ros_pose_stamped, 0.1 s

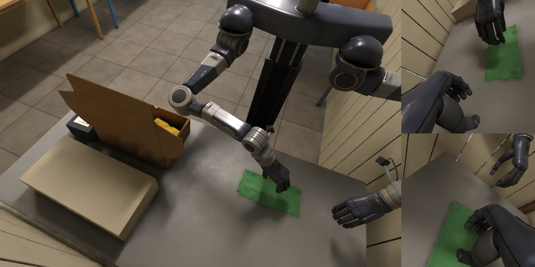R 406 115 851, 0 2 -100, 10 99 2, 41, tips 15 19 124, 21 75 125, 4 75 126, -13 76 122, -27 78 109. L 448 354 897, 0 0 -100, -59 81 0, 40, tips 15 -19 124, 21 -74 126, 4 -74 126, -12 -75 122, -27 -77 109. Base. Camera 858 -24 1642, -55 -21 -81, -40 92 4
right_pose: {position: {x: 0.4056, y: 0.1153, z: 0.8514}, orientation: {x: -0.050, y: -0.999, z: -0.011, w: 0.001}}
right_gripper: {position: 0.0414}
right_thumb: {thumb_x: 0.0151, thumb_y: 0.0187, thumb_z: 0.1240}
right_index: {index_x: 0.0208, index_y: 0.0752, index_z: 0.1255}
right_middle: {middle_x: 0.0039, middle_y: 0.0751, middle_z: 0.1256}
right_ring: {ring_x: -0.0126, ring_y: 0.0759, ring_z: 0.1217}
right_little: {little_x: -0.0274, little_y: 0.0778, little_z: 0.1095}
left_pose: {position: {x: 0.4482, y: 0.3543, z: 0.8971}, orientation: {x: 0.310, y: -0.951, z: 0.001, w: 0.001}}
left_gripper: {position: 0.0398}
left_thumb: {thumb_x: 0.0151, thumb_y: -0.0193, thumb_z: 0.1243}
left_index: {index_x: 0.0210, index_y: -0.0744, index_z: 0.1256}
left_middle: {middle_x: 0.0041, middle_y: -0.0740, middle_z: 0.1256}
left_ring: {ring_x: -0.0125, ring_y: -0.0749, ring_z: 0.1219}
left_little: {little_x: -0.0275, little_y: -0.0771, little_z: 0.1088}
base: {forward: 0.0000, left: 0.0000, turn_left: 0.000}

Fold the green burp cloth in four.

right_pose: {position: {x: 0.4067, y: 0.1229, z: 0.8486}, orientation: {x: 0.005, y: -1.000, z: -0.014, w: 0.000}}
right_gripper: {position: 0.0413}
right_thumb: {thumb_x: 0.0152, thumb_y: 0.0185, thumb_z: 0.1241}
right_middle: {middle_x: 0.0039, middle_y: 0.0752, middle_z: 0.1256}
right_ring: {ring_x: -0.0126, ring_y: 0.0760, ring_z: 0.1217}
right_little: {little_x: -0.0273, little_y: 0.0780, little_z: 0.1095}
left_pose: {position: {x: 0.4518, y: 0.3641, z: 0.9017}, orientation: {x: 0.275, y: -0.962, z: 0.002, w: 0.002}}
left_thumb: {thumb_x: 0.0152, thumb_y: -0.0191, thumb_z: 0.1243}
left_middle: {middle_x: 0.0041, middle_y: -0.0740, middle_z: 0.1255}
left_ring: {ring_x: -0.0124, ring_y: -0.0750, ring_z: 0.1219}
left_little: {little_x: -0.0275, little_y: -0.0773, little_z: 0.1088}
base: {forward: -0.0001, left: -0.0001, turn_left: 0.000}
